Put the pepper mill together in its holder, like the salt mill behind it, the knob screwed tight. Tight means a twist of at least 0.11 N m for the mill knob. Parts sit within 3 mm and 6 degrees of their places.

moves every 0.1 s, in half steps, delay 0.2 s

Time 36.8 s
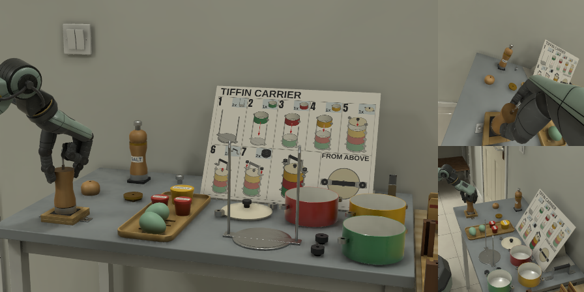C513 R416593598490599510571500570027t519523649i520584650m508554576r487552568e338568520

Rt500497500i500502500
Rt500494500i500509500m500499504r500499503
Rt500491500i500511500m500499508r500499506
Rt500495500i500508500m500498509r500499506
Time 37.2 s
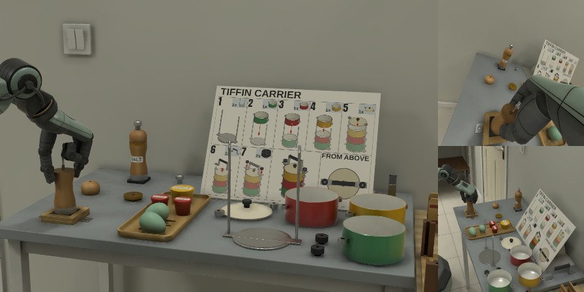C513 R416593598490599510571500570031t519520649i520587650m508553577r487552568e338568520

Rt500499500m500500507r500499506
Rm500500505r500498505
R500496500m500501504r500498505
R500478500
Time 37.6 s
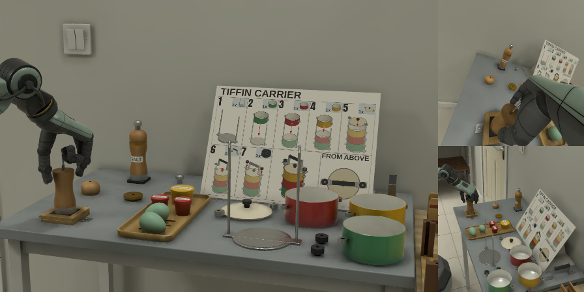C513 R416593598490599510571500570039t519516649i520595650m508552587r487550576e338568520

R502454501
R506428505r500500501
R513412514
R529412531
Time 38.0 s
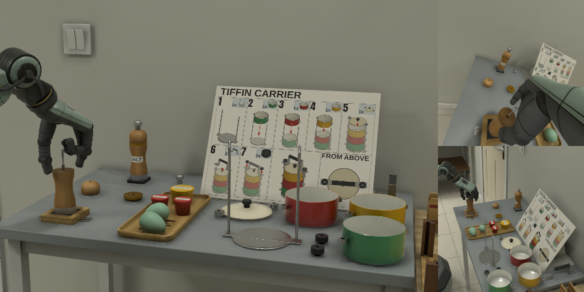C513 R416583599490599510571500570039t519516649i520595650m508553589r487548579e342568523

R545428548501500503500
R562462563
R572496571
R571520572502500501500
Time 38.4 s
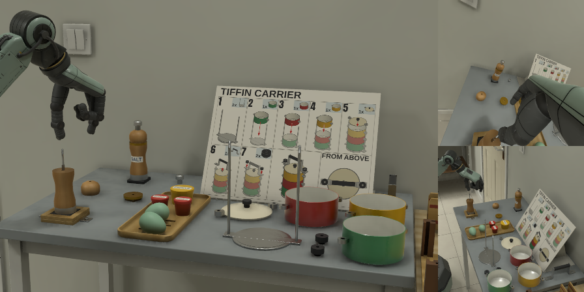C513 R424569607490599511571500570039t519516649i520595650m508553589r487548580e355566533

R567536571
R564552564504500500500
R557564559
R547580549
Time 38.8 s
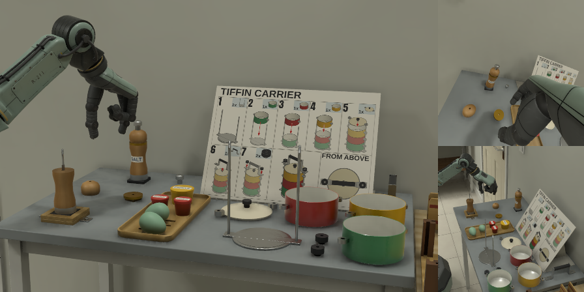C513 R439574623488599511571501570039t519516649i520595650m508553589r487548580e369561544

R537590537
R521590520503502499500
R507582508
R500562500
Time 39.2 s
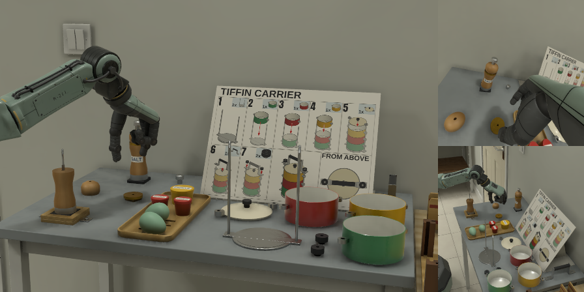C513 R449591633487598512571501571039t519516649i520595650m508553589r487548580e374558549

R498542499
R499522497
hold
hold
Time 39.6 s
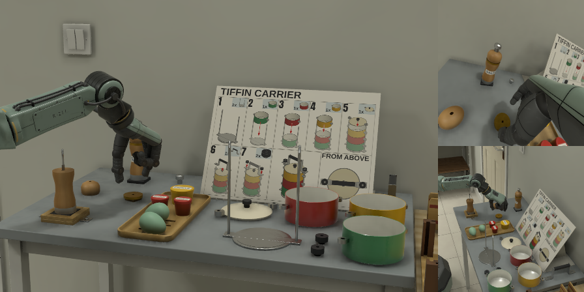C513 R449603633487598512571500570039t519516649i520595650m508553589r487548580e372559548

hold
R500516500
R500532500
R500540500
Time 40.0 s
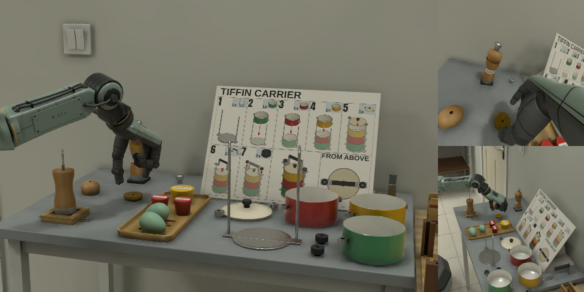C513 R449605633488598513571500570039t519516649i520595650m508553589r487548580e372559547

R500542500
R500534500
R498524499
hold
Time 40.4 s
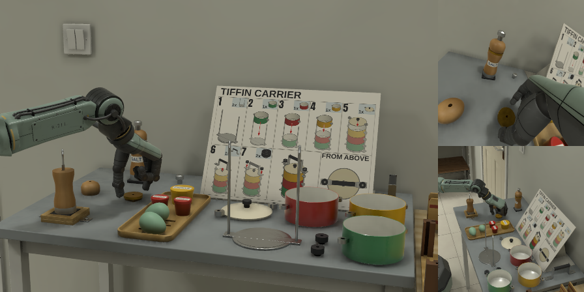C513 R450613633487598513571500570039t519516649i520595650m508553589r487548580e372559547

R500504500
hold
hold
Rt500502500i500498500
Rt500505500i500495500
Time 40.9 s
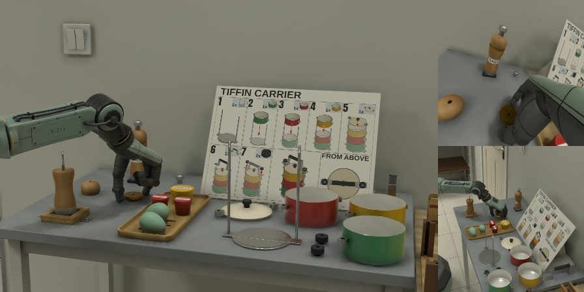C513 R450615633488598513571500570038t519517649i520595650m508553589r487548580e372559547

hold
Rt500504500i500495500
Rt500504500i500495500
Rt500504500i500495500
Rt500504500i500495500
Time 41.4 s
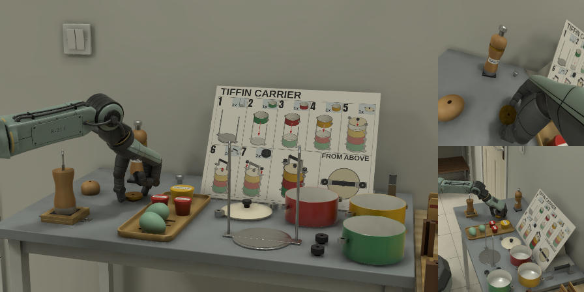C513 R450615633488598513571500570031t519521649i520590650m508553589r487548580e372559547

Rt501500500i500499500
Rt501507499i501492499m500500499r500500499
Rt501515497i502484496m500500496r500500496
R498496499t501521496i503479495
R498480499m500500496r500500496
R500458500t502522495i503480495m500500496r500500497
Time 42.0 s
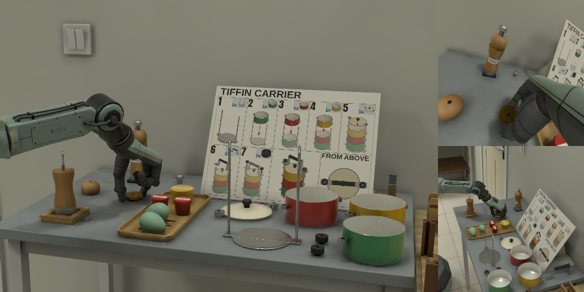C513 R450615633488598513571500570026t520524649i520586650m508553588r487549579e372559547

R497432496500498500500m500500496r500500497
R493414492m500500496r500500497
R485408486500496500500t502521496m500500496r500501497
R478408477500492500500
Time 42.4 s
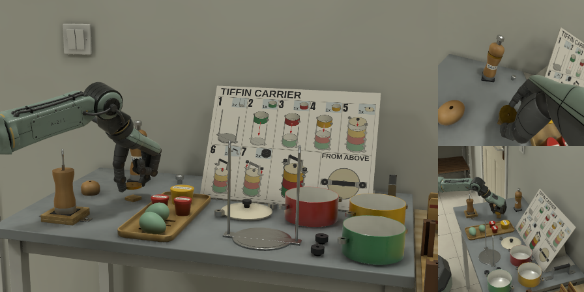C513 R449606633488598513571500570025t519525649i520585650m508553583r487549574e371559547

R467414467499488502500m500500497r500501497
R460422459499484502500
R451432450499482502500m500501497r500501497
R443442444499480502500
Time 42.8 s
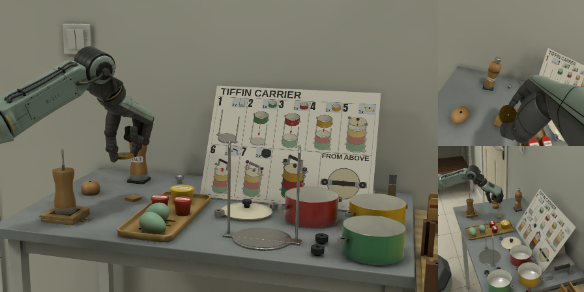C513 R443584626487598512566499575025t519525649i520585650m508553578r487550570e370561544

R439456439499478502500
R436464436499478502500r500501499
R433472434499478502500
R435482435499478502500
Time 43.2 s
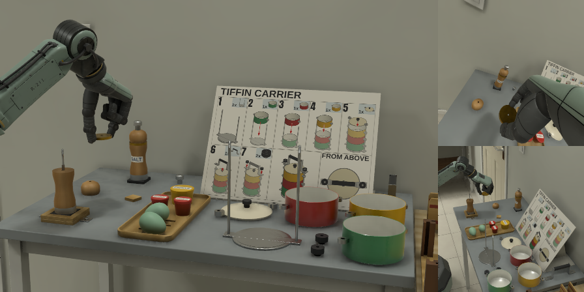C513 R430573614486599510554499584026t519525649i520585650m508554576r487551568e365563538

R443500444498480504500
R458516456496484503500
R479526476
R492528494499496502500
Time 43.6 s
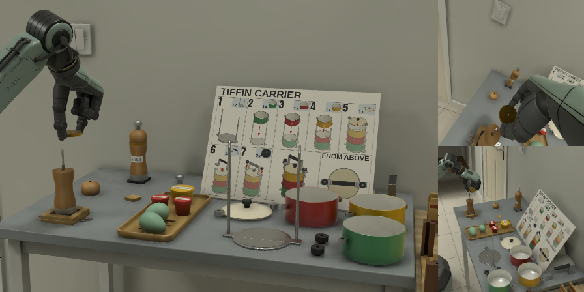C513 R417570600485599508541499591026t519525649i520585650m508554576r487551567e357566531

R498518499
hold
hold
hold
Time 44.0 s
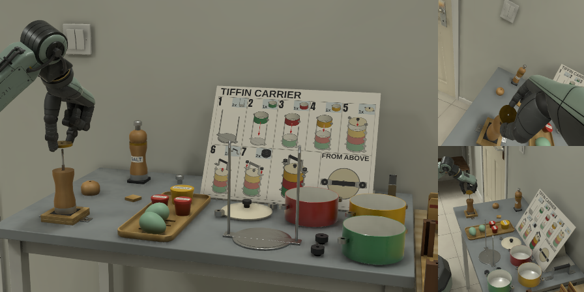C513 R415575598484598507539500592026t519525649i520585650m508554576r487551567e355566530

R500500500
R502504501
R502506501
R500506500
R500508500
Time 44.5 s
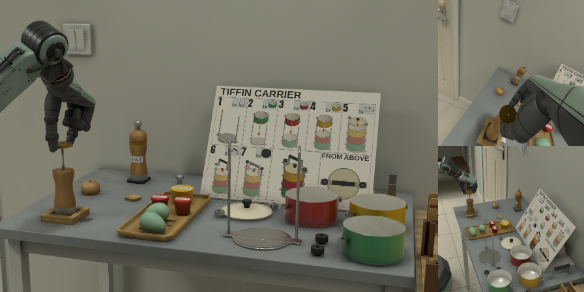C513 R416576598484598507539500592026t519525649i520585650m508554576r487551567e355566529

R500508500500498500500
R500508500
R500508500
R500510500
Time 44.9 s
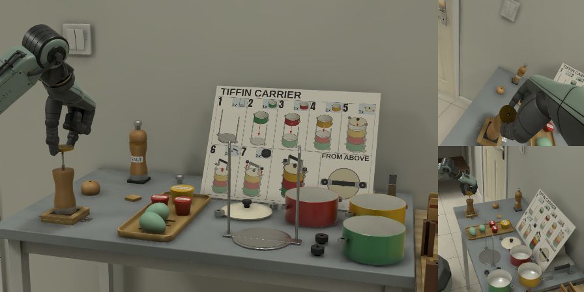C513 R416577598484598506538500593026t519525649i520585650m508554576r487551567e354567529

R498510499
R498510499500498500500
R500510500
R502510501
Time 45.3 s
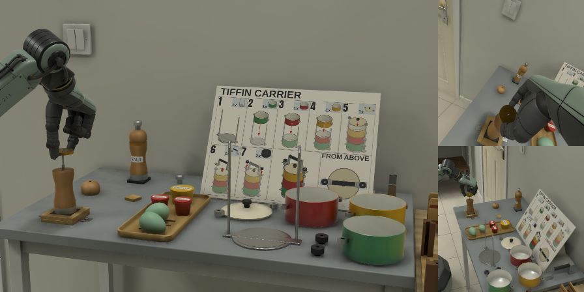C513 R415580598484598506538500593026t519525649i520585650m508554576r487551567e353567528

R500510500
R500510500500498500500t503521495i502480495
R500510500
R500510500
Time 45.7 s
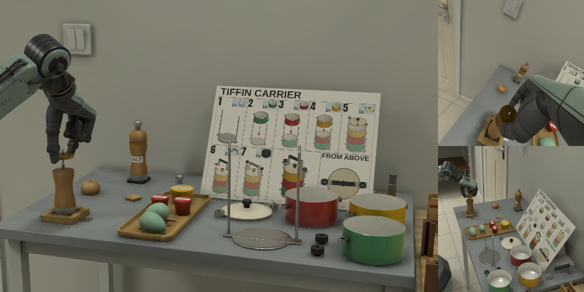C513 R416582598484598506537500593026t519525649i520585650m508554576r487551567e352567528

R500512500
R500510500
R500510500
R500510500
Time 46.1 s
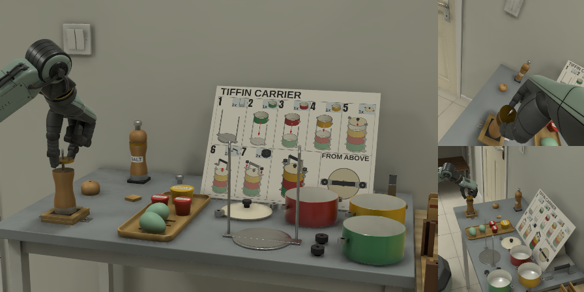C513 R416584598483598506536500593026t520525649i520585650m508554576r487551567e351567528

R498508499
R500508500
R501508498
R501508498
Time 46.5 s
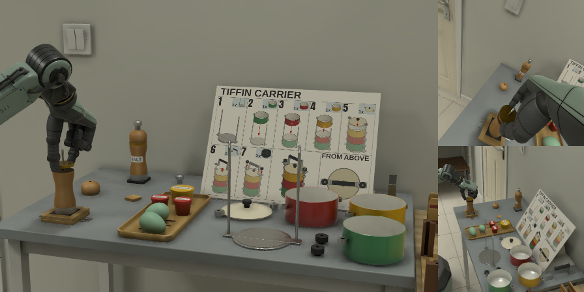C513 R416587598483598506536500593026t520525649i520585650m508554576r487551567e350567527

R500508500
hold
hold
hold
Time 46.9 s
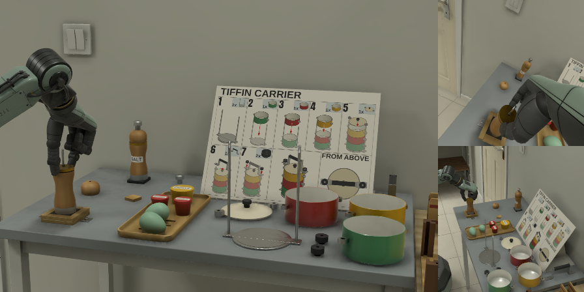C513 R416589598483598506536500593026t520525649i520585650m508554576r487551567e350567527

R500500500t500511498i501490498
Rt500501500i500499500
Rt500499500i500501500
hold
Rt500499500i500501500
hold
Rt500495500i500505500m500500501r500500501
Rt500492500i500509500m500499506r500498506
Rt500494500i500507500m500498509r500497508
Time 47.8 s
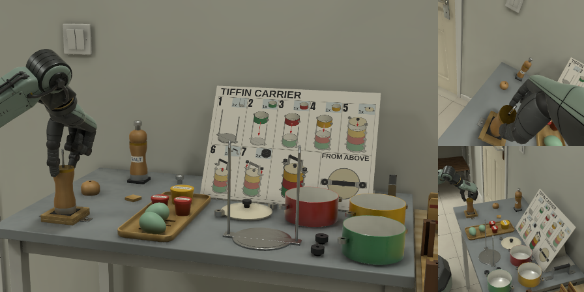C513 R416589598484598506536500593029t520522649i519588650m508554576r487551567e350567527

Rm500498509r500497508
Rt499500500m500500507r500499506
Rm500501505r500500504
R500490500t500501500r500500503
